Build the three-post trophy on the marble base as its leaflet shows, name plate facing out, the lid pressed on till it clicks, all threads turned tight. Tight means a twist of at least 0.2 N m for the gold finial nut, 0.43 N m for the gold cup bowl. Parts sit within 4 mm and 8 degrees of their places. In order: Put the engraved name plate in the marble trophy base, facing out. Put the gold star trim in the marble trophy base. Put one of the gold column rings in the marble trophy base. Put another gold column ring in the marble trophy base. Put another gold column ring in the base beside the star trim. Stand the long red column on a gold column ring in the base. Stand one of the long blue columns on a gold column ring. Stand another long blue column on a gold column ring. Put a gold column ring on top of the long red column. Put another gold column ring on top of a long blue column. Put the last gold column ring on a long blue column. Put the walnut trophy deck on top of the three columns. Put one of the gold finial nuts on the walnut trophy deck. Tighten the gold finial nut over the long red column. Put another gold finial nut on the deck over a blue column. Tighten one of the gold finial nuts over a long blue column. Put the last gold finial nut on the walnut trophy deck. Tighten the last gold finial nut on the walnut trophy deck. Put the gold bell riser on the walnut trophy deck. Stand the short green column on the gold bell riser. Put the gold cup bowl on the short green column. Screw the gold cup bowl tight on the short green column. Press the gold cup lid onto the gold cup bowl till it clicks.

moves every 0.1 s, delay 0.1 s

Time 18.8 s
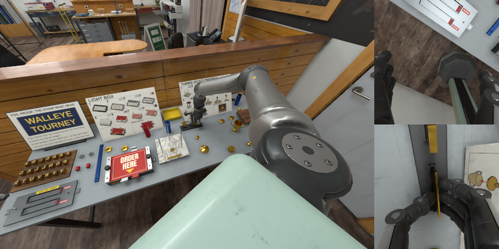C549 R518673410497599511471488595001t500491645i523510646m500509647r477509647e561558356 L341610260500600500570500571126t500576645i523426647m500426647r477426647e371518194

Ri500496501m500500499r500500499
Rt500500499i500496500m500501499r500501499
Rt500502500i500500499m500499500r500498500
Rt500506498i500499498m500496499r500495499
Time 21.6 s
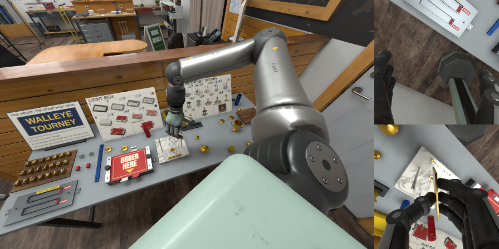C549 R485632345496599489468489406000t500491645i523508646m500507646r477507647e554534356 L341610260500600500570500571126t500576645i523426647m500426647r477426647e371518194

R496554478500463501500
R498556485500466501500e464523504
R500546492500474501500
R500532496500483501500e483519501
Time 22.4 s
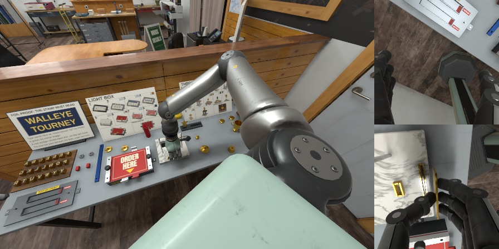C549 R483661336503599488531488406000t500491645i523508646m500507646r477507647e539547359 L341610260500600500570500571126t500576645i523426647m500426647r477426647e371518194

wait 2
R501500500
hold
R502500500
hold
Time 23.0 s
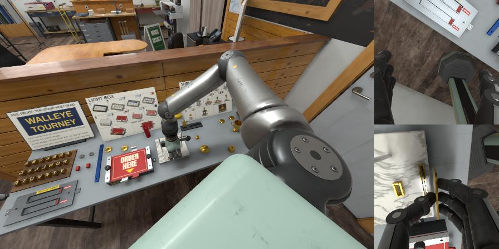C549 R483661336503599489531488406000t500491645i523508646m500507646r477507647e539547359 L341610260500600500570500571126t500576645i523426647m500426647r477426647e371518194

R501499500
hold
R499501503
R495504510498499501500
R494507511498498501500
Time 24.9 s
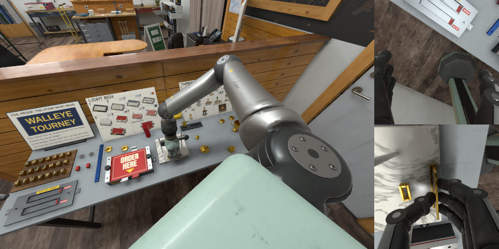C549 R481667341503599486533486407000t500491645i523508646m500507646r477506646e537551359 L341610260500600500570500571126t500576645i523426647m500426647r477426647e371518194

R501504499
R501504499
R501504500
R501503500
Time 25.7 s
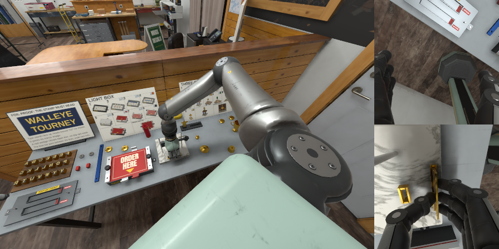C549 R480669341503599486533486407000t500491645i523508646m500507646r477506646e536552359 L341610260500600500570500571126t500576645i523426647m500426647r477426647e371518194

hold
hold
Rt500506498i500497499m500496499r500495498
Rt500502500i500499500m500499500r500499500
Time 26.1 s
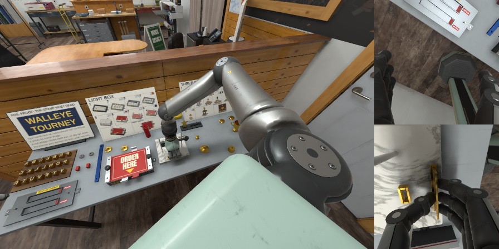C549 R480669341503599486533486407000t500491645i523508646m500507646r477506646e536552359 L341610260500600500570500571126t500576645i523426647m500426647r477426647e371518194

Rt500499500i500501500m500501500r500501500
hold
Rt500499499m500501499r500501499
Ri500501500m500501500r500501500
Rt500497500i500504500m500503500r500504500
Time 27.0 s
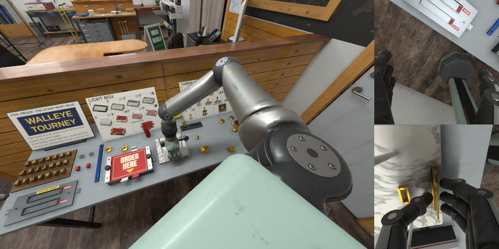C549 R480669341503599486533486407014t500483645i523515646m500515646r477515646e536552359 L341610260500600500570500571126t500576645i523426647m500426647r477426647e371518194

hold
hold
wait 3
R501497500
R501487500
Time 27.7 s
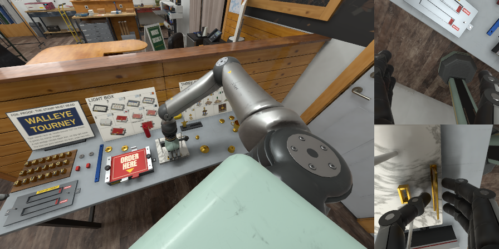C549 R481669341503599486533486407017t500482645i523516646m500516646r477517646e536552359 L341610260500600500570500571126t500576645i523426647m500426647r477426647e371518194

R501476500
R502464501501500500500
R502459502
R501466503
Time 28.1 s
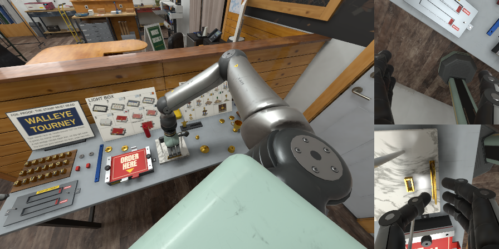C549 R481655342502599487533487406017t500482645i523516646m500516646r477517646e541544358 L341610260500600500570500571126t500576645i523426647m500426647r477426647e371518194

R501476502
R501487501
hold
hold
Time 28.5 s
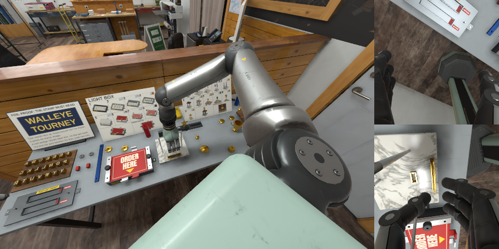C549 R481648342503599487533487407017t500482645i523516646m500516646r477517646e543541358 L341610260500600500570500571126t500576645i523426647m500426647r477426647e371518194

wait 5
Rt500499501i500501501m500501501r500501501
Rt500490503i500515504m500510503r500515504
Rt500475505i500545503m500529505r500545503
Rt500454502i500571491m500546502r500571491
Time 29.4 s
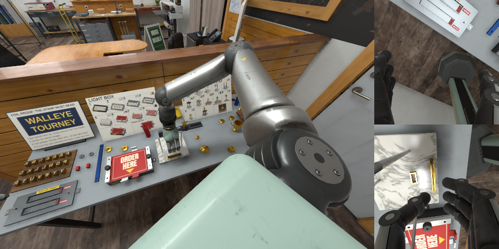C549 R481648342503599487533486407021t500480646i523519648m500518647r477520648e542541358 L341610260500600500570500571126t500576645i523426647m500426647r477426647e371518194

Rt500453498i500564484m500547497r500564484
Ri500539484m500533495r500539484
Rt500482496i500517489m500516496r500517489
Rt500488496i500512491r500510492
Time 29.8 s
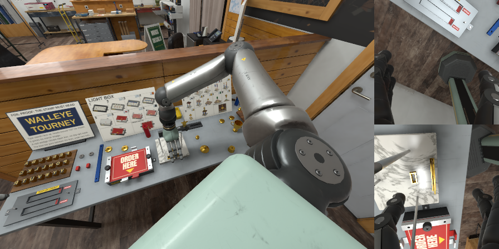C549 R481648342503599487533487407115t500435648i523590639m500568648r477590639e542541358 L341610260500600500570500571126t500576645i523426647m500426647r477426647e371518194

Rt500493498i500509493r500509493
hold
R503498500t500503500m500499500
R508490506501501500500t500508500m500495500e506492499
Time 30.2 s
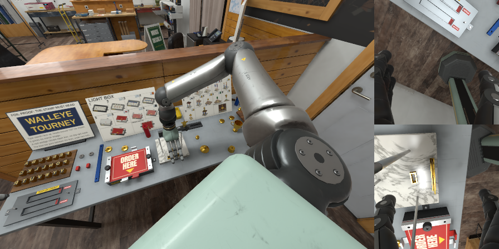C549 R481648342503599487533487407126t500425645i523602630m500573647r477602630e542541358 L341610260500600500570500571126t500576645i523426647m500426647r477426647e371518194

R515481514t500511500m500492500e516488498
R522473526t500510499m500490499e524485496
R526471536501500500500t500509499m500490499
R526476545502501500500t500507499m500490499
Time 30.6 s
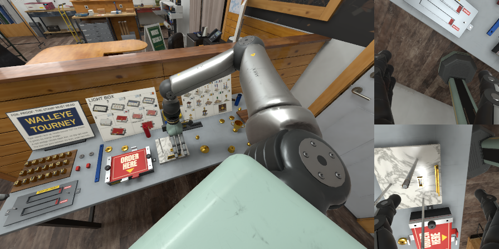C549 R487641349503599488532487406112t500435645i523603629m500565647r477603629e550536357 L341611260500600500570500571126t500576645i523426647m500426647r477426647e372518194

R523484551502501500500t500506500m500490500
R518495555502501500500t500505500m500489500
R513506555502501499500t500506500m500489500
R507516553502501499500t500507500m500488500e480505504
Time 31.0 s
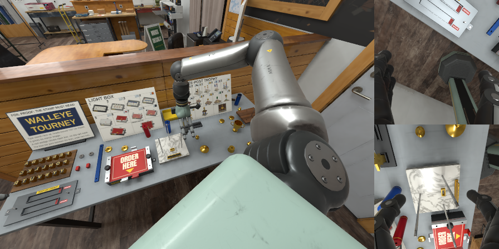C549 R497635374502599490531490405090t500443645i523603629m500551646r477603629e557535356 L341610260500600500570500571126t500576645i523426647m500426647r477426647e371518194

R502524552503501500500t500508500m500488500e474514506
R498529546t500508500m500488500e470526507
R496532539502501500500t500509500m500488500e469530506
R495527527t500509500m500488500e473526504
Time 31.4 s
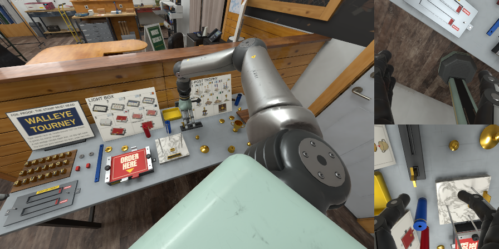C549 R498646396502600492529491405068t500451645i523603629m500537646r477603629e545544358 L341610260500600500570500571126t500576645i523426647m500426647r477426647e371518194

R496519515t500509500m500488500e480520502
R498510506502500500500t500509500m500495500e489511501
Rt500509500m500495500
Rt500510500
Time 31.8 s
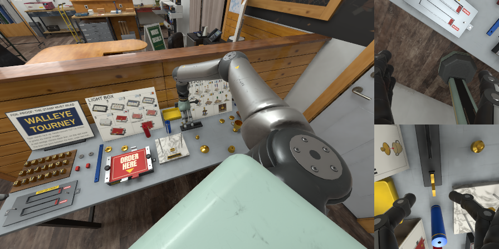C549 R496653402503600493529492405049t500459645i523603629m500526646r477603629e541548358 L342610260500600500570500571126t500576645i523426647m500426647r477426647e372518193

Rt500512500
Rt500502499m500497499
Rt500504499i500499501m500492498r500498501
R500499500t500503499i500500499m500500501r500500499
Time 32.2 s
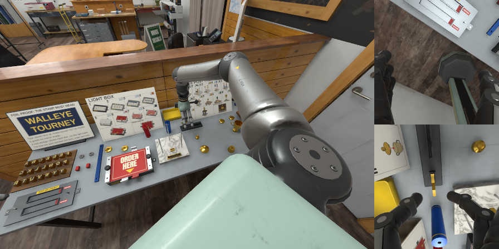C549 R496653402502600494529493404036t500469645i523603629m500523646r477603629e541549359 L341610260500600500570500571126t500576645i523426647m500426647r477426647e371518194

R500499499t500505500m500502501r500501499
Ri500501499
Rt500501500i500502498m500498499r500501500
Rt500502500i500504496m500501500
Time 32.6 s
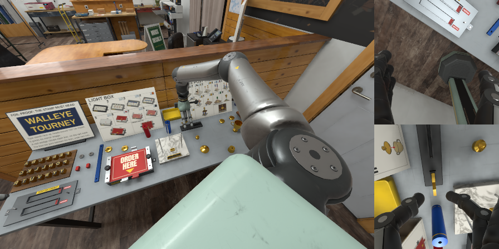C549 R496653402502600494529493404032t500473645i523599632m500523647r477603628e541549359 L341610260500600500570500571126t500576645i523426647m500426647r477426647e371518194

Rt500500501i500503497m500499500
R500506499t500503500m500497500
R500518500t500505500m500496500
R500524500t500505500i500503497m500495500
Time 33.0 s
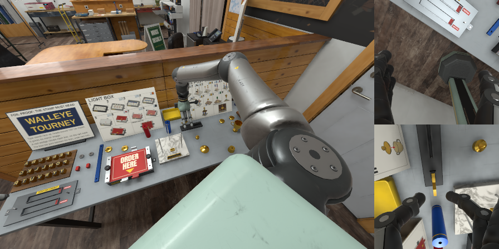C549 R496655403502600494529493404029t500474645i523600632m500521646r477603629e539551359 L341610260500600500570500571126t500576645i523426647m500426647r477426647e371518194

R500525499t500505500m500496500
R500518499500500501500t500505500m500496500
R501507498t500505500m500495500
Rt500505500
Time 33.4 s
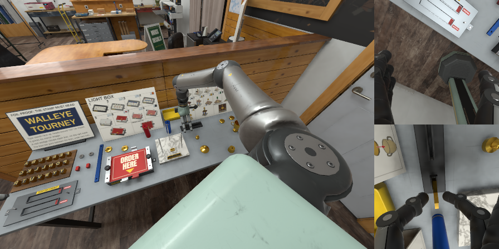C549 R495664403502600493529493405018t500480645i523599632m500516646r477603629e538556358 L341610260500600500570500571126t500576645i523426647m500426647r477426647e371518193

Rt500505500m500495500
Rt500505500m500495500
Rt500505500m500495500
Rt500505500m500495500
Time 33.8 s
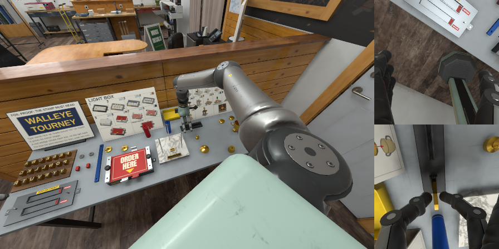C549 R495664403502600493529493405009t500485645i523599632m500511646r477603629e538556359 L341610260500600500570500571126t500576645i523426647m500426647r477426647e371518194

Rt500505500m500495500
Rt500501499m500498499
Rt500504498i500502498m500492496r500498501
Rt500508496i500499501m500486493r500495504
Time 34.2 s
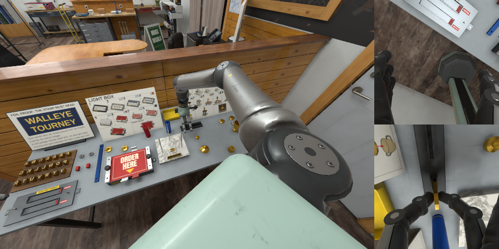C549 R495664403502600493529493405003t500488645i523599632m500508647r477603629e538556358 L341610260500600500570500571126t500576645i523426647m500426647r477426647e371518194

Rt500510495i500496503m500484492r500494505
Rt500511496i500494504r500494505
R501499499t500510496i500494504r500494505
Ri500493504r500494505
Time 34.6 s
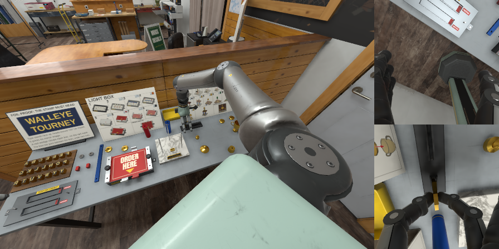C549 R495664403502600493529493404001t500488644i523594636m500507646r477597634e538556358 L341610260500600500570500571126t500576645i523426647m500426647r477426647e371518194

Ri500493504r500493505
Ri500493504r500493504
Ri500493504r500496502
Ri500493504r500496502
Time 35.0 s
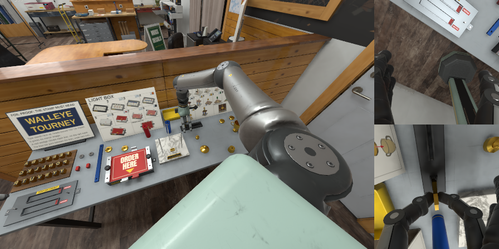C549 R495664403502600493529493404001t500489645i523586641m500507646r477589640e538556358 L341610260500600500570500571126t500576645i523426647m500426647r477426647e371518194

Ri500493503r500494503
hold
Ri500497501r500494503
Rr500495502
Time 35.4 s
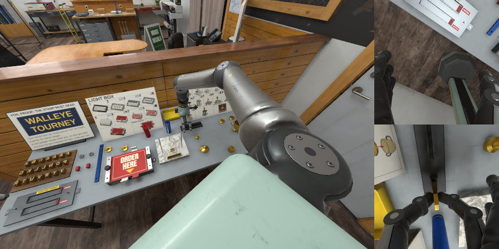C549 R495664403502600493529493404001t500489645i523578645m500507646r477583643e538556358 L341610260500600500570500571126t500576645i523426647m500426647r477426647e371518194

hold
R501495499
R501483499
R500469498
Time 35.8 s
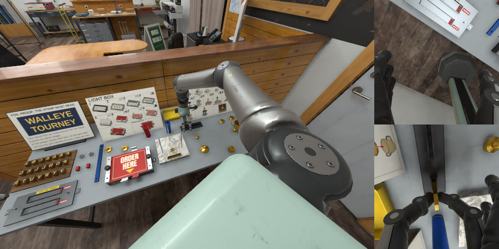C549 R496664403502600493529493405001t500489645i523578645m500507646r477578645e538555358 L341610260500600500570500571126t500576645i523426647m500426647r477426647e371518194

R495454492
R490446485
R486446474e507469497
R484453463
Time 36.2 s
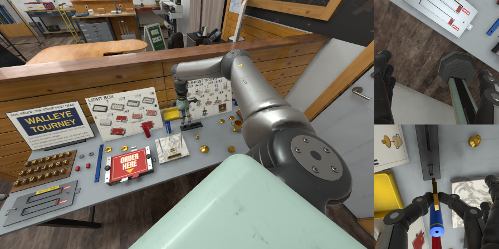C549 R493645399501600494529494404001t500489645i523578645m500507646r477578645e543545358 L341610260500600500570500571126t500576645i523426647m500426647r477426647e371518193

R483462452
R483474445e502481497
R485489441e498486498
R486501439499499500500e494494499
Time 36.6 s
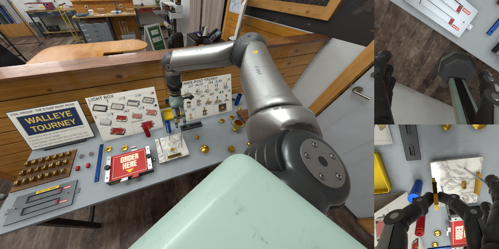C549 R484629377502600495529494404001t500489645i523578645m500507646r477578645e548533357 L341610260500600500570500571126t500576645i523426647m500426647r477426647e371518194

R490515442e492506501
R491526448
R494537459
R497541471499500500500
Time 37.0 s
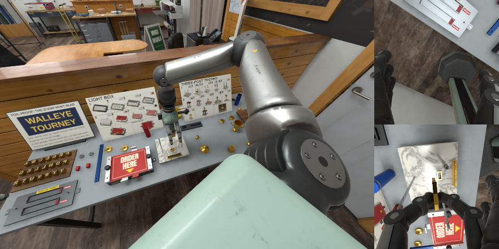C549 R480635356502600494530494405001t500489645i523578645m500507646r477578645e546535357 L341610260500600500570500571126t500576645i523426647m500426647r477426647e371518194

R499538483
R501528492
R502514497
hold
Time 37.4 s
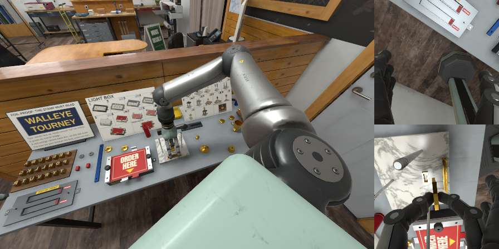C549 R479650347503600494530493405001t500489645i523578645m500507646r477578645e541544358 L341610260500600500570500571126t500576645i523426647m500426647r477426647e372518194

R501499500
hold
R500500502
R498503508
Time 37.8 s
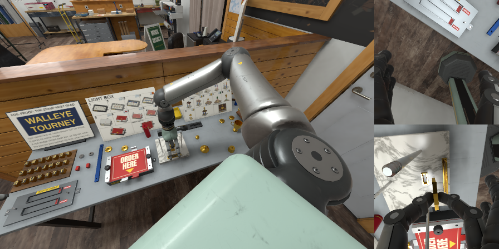C549 R479652347502600494530493405001t500489645i523578645m500507646r477578645e541545359 L341610260500600500570500571126t500576645i523426647m500426647r477426647e371518194

R496507512499499500500
R497509510
R498508506
R500505502
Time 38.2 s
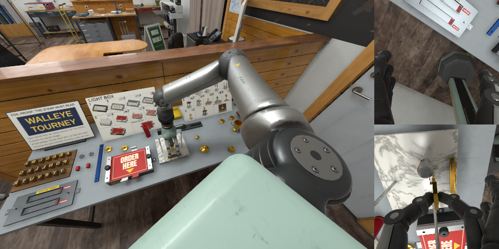C549 R477655351502600492531492405001t500489645i523578645m500507646r477578645e539547359 L341610260500600500570500571126t500576645i523426647m500426647r477426647e371518194

hold
hold
hold
hold
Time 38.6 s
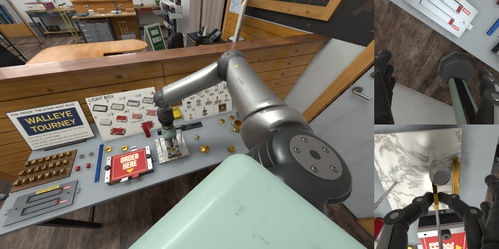C549 R477656352502600493531492405001t500489645i523578645m500507646r477578645e539547359 L341610260500600500570500571126t500576645i523426647m500426647r477426647e371518194

hold
R501501499501500500500
R502503499
R502504499
R501504500
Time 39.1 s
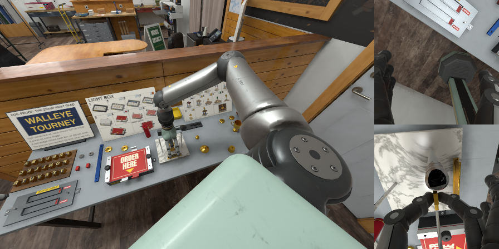C549 R477657352502600493531493405001t500489645i523578645m500507646r477578645e538548359 L341610260500600500570500571126t500576645i523426647m500426647r477426647e371518194

R501505499
R501505499
R501505500
R501505500
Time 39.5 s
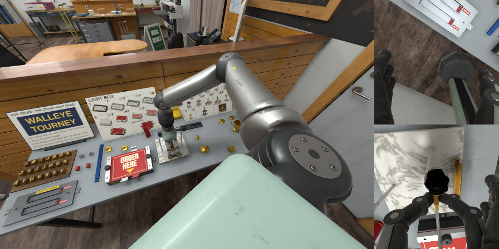C549 R477659352502600493531493405001t500489645i523578645m500507646r477578645e538549359 L341610260500600500570500571126t500576645i523426647m500426647r477426647e371518194

R501504499
R501502499
R501499499
R501499500
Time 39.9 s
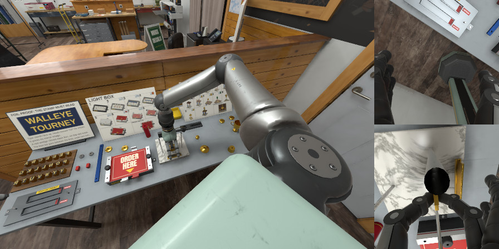C549 R477660352502600494531493405001t500489644i523578645m500507646r477578645e537550359 L341610260500600500570500571126t500576645i523426647m500426647r477426647e371518194

hold
hold
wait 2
Rt500506498m500492497
Rt500501500m500499500
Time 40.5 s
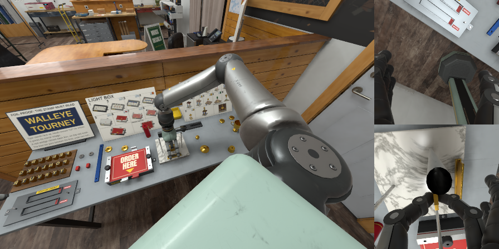C549 R477660352502600493531493405003t500488645i523578645m500508647r477578645e537550359 L341610260500600500570500571126t500576645i523426647m500426647r477426647e371518194

Rt500499500m500501500
hold
Rt500499499m500500499
Rt500499500m500501500
Rt500495500i500502499m500505500r500502499
Rt500490500i500512494m500511500r500512494
Rt500488500i500514492m500513500r500517491
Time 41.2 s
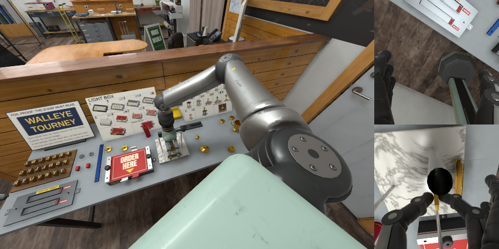C549 R477660352502600493531493405009t500485645i523578644m500511646r477579644e537550359 L341610260500600500570500571126t500576645i523426647m500426647r477426647e371518194

Rt500487500i500517490m500513500r500514492
Rt500488500i500515490m500512500r500512491
Rt500488500i500511492m500511500r500508494
Rt500488500i500506495m500512500r500508494
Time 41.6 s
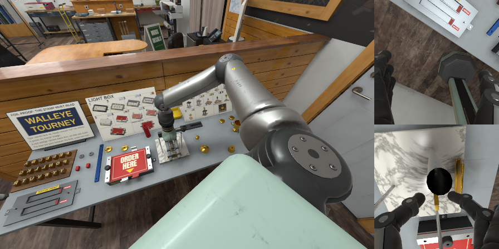C549 R477660352502600493531493405037t500471645i523599633m500526646r477596634e537550359 L341610260500600500570500571126t500576645i523426647m500426647r477426647e371518194

Rt500487500m500512500
Rt500489500i500503498m500510500
Rt500494500r500501499
Rt500497500i500502498r500502498
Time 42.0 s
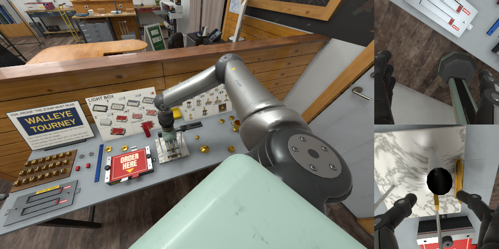C549 R477660352502600493531493405064t500458645i523602630m500540646r477601631e537550359 L341610260500600500570500571126t500576645i523426647m500426647r477426647e371518194

hold
Rm500501500
hold
R501494499
R501482499
R503477500
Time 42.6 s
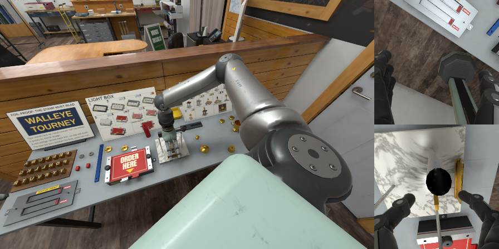C549 R477660352502600493531493405066t500457645i523603629m500541646r477601631e538550359 L341610260500600500570500571126t500576645i523426647m500426647r477426647e371518194

R506482500
R514488503
R530492508
R546494511
